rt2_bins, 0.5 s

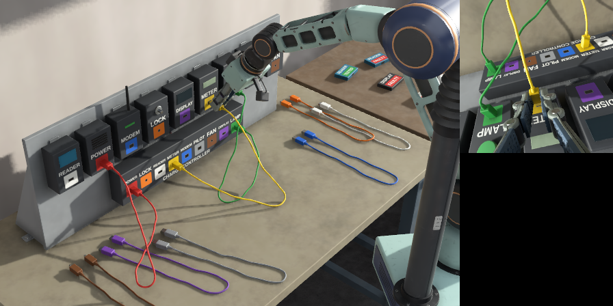R 566 452 218, 44 37 -82, -65 76 -1, 15. Base. Camera -1042 616 1209, 81 -9 -58, -12 -99 0

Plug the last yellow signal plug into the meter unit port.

0 136 134 128 128 128 128 255 128 128 128
